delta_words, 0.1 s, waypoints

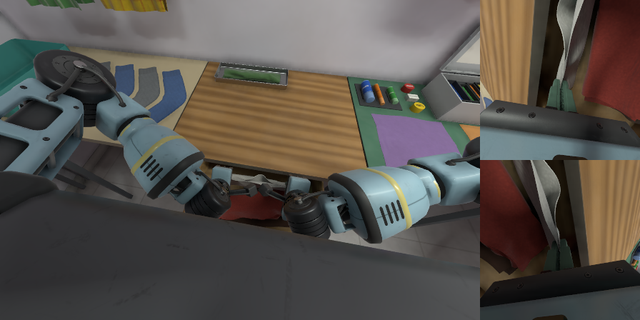R 155 491 184, 13 78 61, 15 -63 76, 4. L -42 494 214, 11 78 61, -14 62 -77, 3. Base. Head 10 60. Camera 1240, 0 87 50, 100 0 0

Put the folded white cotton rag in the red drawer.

R down 10 near 10 tipnear 4 open 3 L down 10 near 10 tipnear 5 tipleft 1 close 3 B500501500
